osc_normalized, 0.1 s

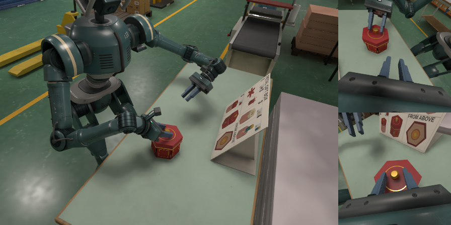R 473 -55 115, 25 78 -57, 95 -31 0, 44. L 427 142 165, -25 -78 -58, -95 30 0, 22. Base. Camera 864 -609 771, -44 63 -63, 78 62 8

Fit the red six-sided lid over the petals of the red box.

[-0.019, -0.061, 0.081, 0.000, 0.000, 0.000, 0.21, 0.000, 0.000, 0.000, 0.000, 0.000, 0.000, 0.60, 0.000, 0.000, 0.000]
